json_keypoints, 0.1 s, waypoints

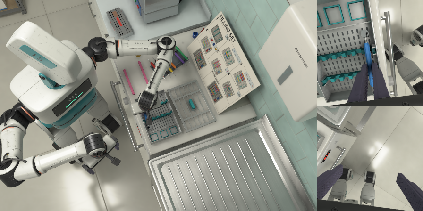R 431 -92 234, 0 0 -100, 0 -100 0, 128. L 361 219 48, -12 7 -99, -47 -88 0, 11. Base. Camera 746 -164 1576, -22 28 -93, 73 68 3
{"right": {"points": [430.5, -92.1, 354.3, 430.6, -17.9, 234.4, 430.5, -165.9, 234.2]}, "left": {"points": [375.8, 210.3, 167.0, 353.6, 204.9, 48.2, 368.1, 232.2, 48.3]}, "base": [0.0, 0.0, 0.000]}

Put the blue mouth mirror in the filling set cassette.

{"right": {"points": [430.2, -92.6, 353.9, 430.3, -18.6, 233.9, 430.2, -166.6, 233.9]}, "left": {"points": [375.0, 208.4, 157.0, 355.4, 207.8, 38.2, 364.8, 225.4, 38.3]}}
